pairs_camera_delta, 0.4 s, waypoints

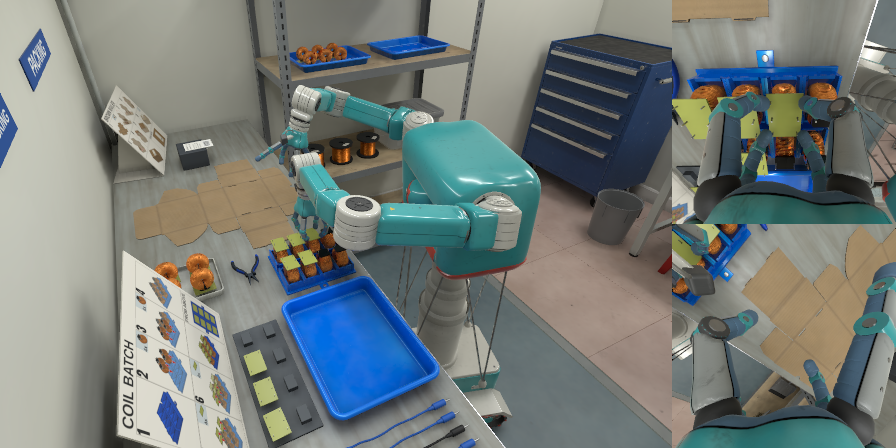R -153 -176 1276, -32 85 42, -41 -53 74, 75, tips 0 -44 123, 96 0 108, 0 44 123, -96 0 108. L -73 22 1211, 2 82 58, 37 -55 75, 45, tips 0 30 123, 29 0 123, 0 -29 122, -32 0 123. Base. Camera 1604, -2 -81 -58

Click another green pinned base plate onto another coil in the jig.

R: position x=-1 y=+0 z=+0 rotation rx=+0.0 ry=+0.0 rz=-0.1 grip=+1 thumb thumb_x=+0 thumb_y=+0 thumb_z=+0 index index_x=+0 index_y=+0 index_z=+0 middle middle_x=+0 middle_y=+0 middle_z=+0 ring ring_x=+0 ring_y=+0 ring_z=-1 | L: position x=+0 y=+12 z=+9 rotation rx=+0.1 ry=+0.2 rz=-0.2 grip=-15 thumb thumb_x=+0 thumb_y=-9 thumb_z=-3 index index_x=-12 index_y=+0 index_z=-4 middle middle_x=+0 middle_y=+12 middle_z=-3 ring ring_x=+13 ring_y=+0 ring_z=-4 | base forward=+0 left=+0 turn_left=+0.0
